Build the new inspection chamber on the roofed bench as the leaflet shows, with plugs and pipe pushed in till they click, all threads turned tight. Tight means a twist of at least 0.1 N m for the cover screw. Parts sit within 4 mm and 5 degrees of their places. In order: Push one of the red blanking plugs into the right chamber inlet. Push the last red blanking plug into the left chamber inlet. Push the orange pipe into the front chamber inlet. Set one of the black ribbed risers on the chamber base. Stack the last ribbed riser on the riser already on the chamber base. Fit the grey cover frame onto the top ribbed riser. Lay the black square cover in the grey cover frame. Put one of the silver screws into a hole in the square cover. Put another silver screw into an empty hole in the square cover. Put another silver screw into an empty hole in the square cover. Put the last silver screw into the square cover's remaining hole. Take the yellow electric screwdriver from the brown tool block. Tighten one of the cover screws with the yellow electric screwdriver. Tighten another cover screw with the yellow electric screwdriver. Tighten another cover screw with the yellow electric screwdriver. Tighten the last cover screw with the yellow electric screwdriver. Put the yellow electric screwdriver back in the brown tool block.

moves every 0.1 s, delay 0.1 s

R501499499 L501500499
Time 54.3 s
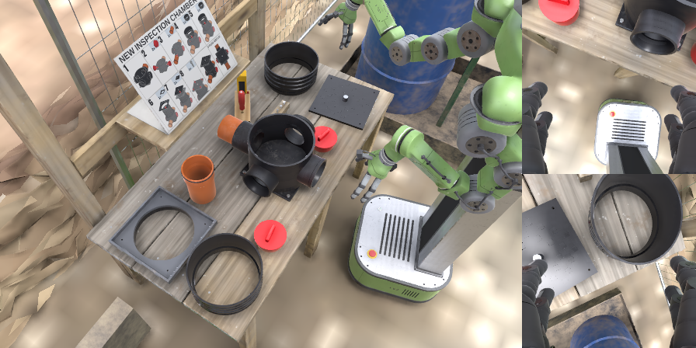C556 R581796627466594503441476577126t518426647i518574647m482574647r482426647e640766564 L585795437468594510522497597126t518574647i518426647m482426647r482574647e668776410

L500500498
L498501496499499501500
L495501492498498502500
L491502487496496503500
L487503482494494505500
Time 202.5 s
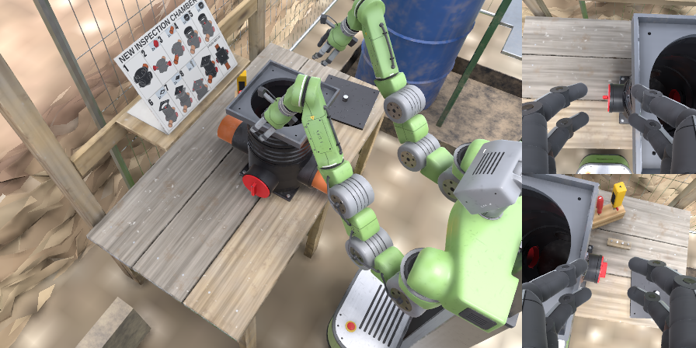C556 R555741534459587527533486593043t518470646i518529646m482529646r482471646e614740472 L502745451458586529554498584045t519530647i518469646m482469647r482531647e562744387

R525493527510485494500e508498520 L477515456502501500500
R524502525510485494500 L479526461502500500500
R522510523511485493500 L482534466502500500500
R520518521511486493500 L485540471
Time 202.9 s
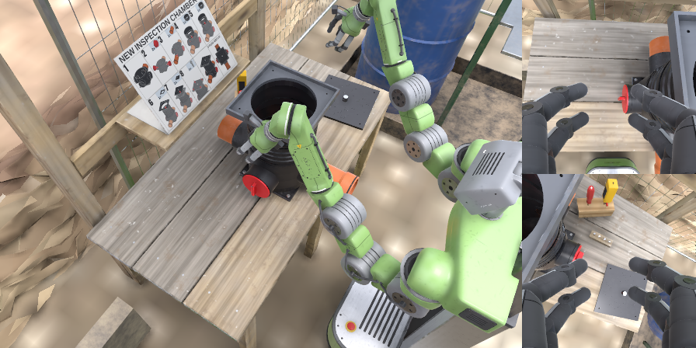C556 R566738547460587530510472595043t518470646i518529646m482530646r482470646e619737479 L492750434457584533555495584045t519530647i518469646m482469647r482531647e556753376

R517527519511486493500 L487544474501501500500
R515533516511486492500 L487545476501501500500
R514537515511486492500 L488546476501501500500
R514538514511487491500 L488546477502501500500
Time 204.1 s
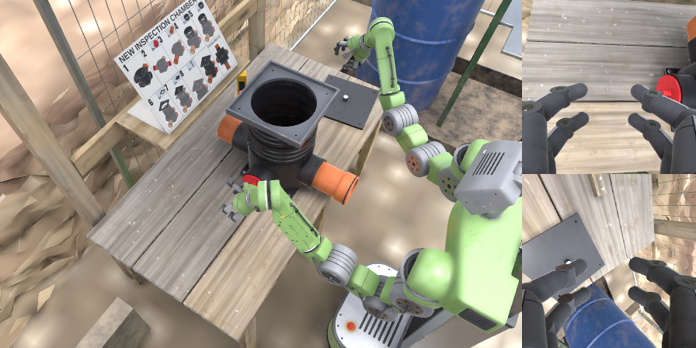C556 R584780569470583548443445561043t518470646i518529646m482530646r482470646e625782488 L479792412457582538557492582045t519530647i518469646m482469647r482531647e557791358

R511532512509488489500
R511532512509488488500
R511532512509487487500
R511531512509487487500
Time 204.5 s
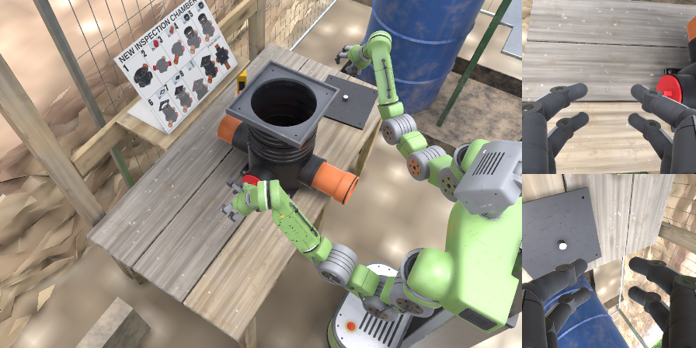C556 R589794575475581553425449542043t518470646i518529646m482530646r482470646e627793487 L479792412457582538557492582045t519530647i518469646m482469647r482531647e557791358

R512530511509488488500
R511530511508488488500
R511529511508488487500
R510529511508489486500
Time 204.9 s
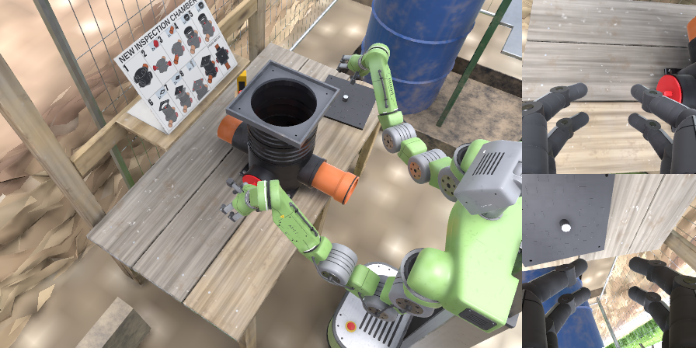C556 R594807580479578559411460522043t518470646i518529646m482530646r482470646e629803485 L479792412457582538557492582045t519530647i518469646m482469647r482531647e557791358

R510528510508489486500
R510528510508488486500
R510528511507488487500
R510528511507489487500
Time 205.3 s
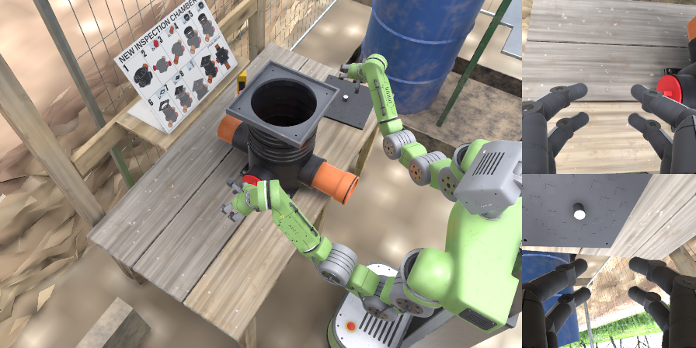C556 R598819586484575564403477503043t518470646i518529646m482530646r482470646e631809482 L479792412457582538557492582045t519530647i518469646m482469647r482531647e557791358

R509530510507490488500
R507533510506491490500
R505535509504494492500
R503535508503496495500
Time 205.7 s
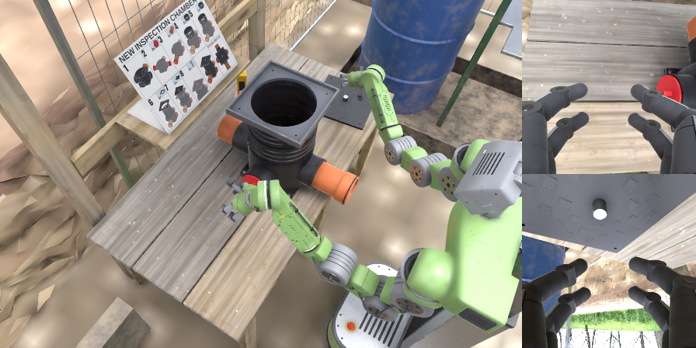C556 R602833591487572568401495487043t518470646i518529646m482530646r482470646e634815480 L479792412457582538557492582045t519530647i518469646m482469647r482531647e557791358

R501531506502498498500
R500524504
R500514502
R500506500
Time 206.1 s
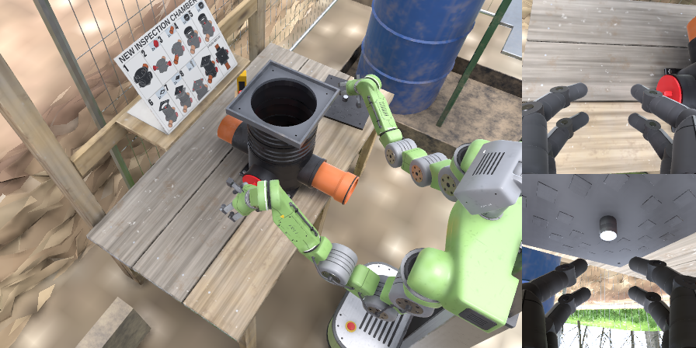C556 R602846594488571569402500483043t518470646i518529646m482530646r482470646e634817479 L479792412457582538557492582045t519530647i518469646m482469647r482531647e557791358

hold
hold
R500498499
R500501500
R500509501
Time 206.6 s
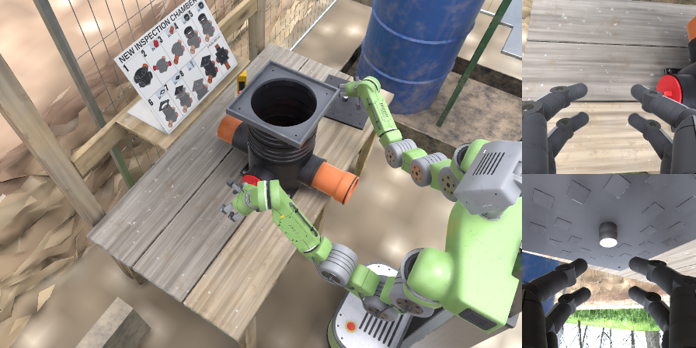C556 R602848595488571569401500483043t518470646i518529646m482530646r482470646e634817479 L479792412457582538557492582045t519530647i518469646m482469647r482531647e557791358

R500515502
R500519503
R499517504
R500516502
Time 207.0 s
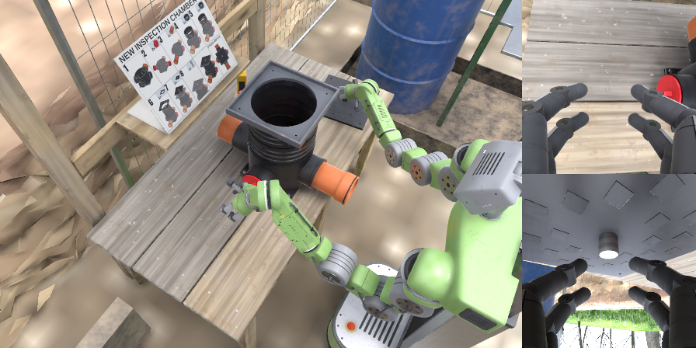C556 R602854596488571569401500483043t518470646i518529646m482530646r482470646e634817479 L479792412457582538557492582045t519530647i518469646m482469647r482531647e557791358

R500510501
R500504500
hold
hold
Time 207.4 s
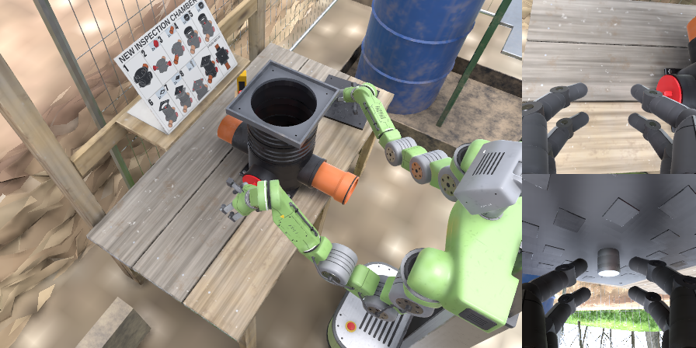C556 R602859597488571569401499483043t518470646i518529646m482530646r482470646e634816480 L479792412457582538557492582045t519530647i518469646m482469647r482531647e557791358

Rt500504500i500496500m500496500r500504500
hold
Rt500504500i500496500r500504500
Rt500504500i500496500m500496500r500504500
Rt500504500i500496500r500504500
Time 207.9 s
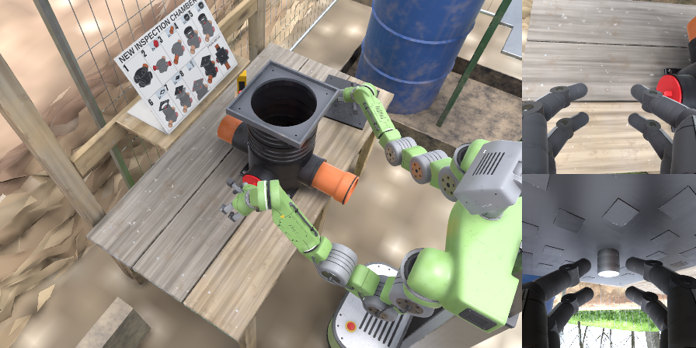C556 R602859597488571569401500483035t518474646i518525646m482526646r482474646e634816480 L479792412457582538557492582045t519530647i518469646m482469647r482531647e557791358

Rt500504500i500496500m500496500r500504500
Rt500504500i500496500m500496500r500504500
Rt500504500i500496500r500504500
Rt500504500i500496500m500496500r500504500
Rt500504500i500496500r500504500
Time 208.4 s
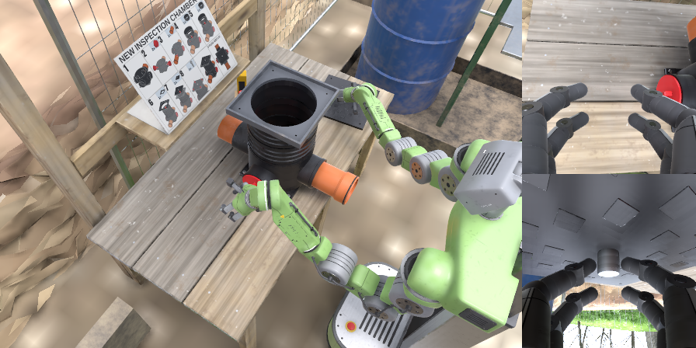C556 R602859597488571569401500483024t518480646i518520646m482521646r482479646e634816480 L479792412457582538557492582045t519530647i518469646m482469647r482531647e557791358

Rt500499500i500499500m500496500r500504500
Ri500501500r500504500
Rm500496501r500504501
Rr500504500
Rm500496500r500505500
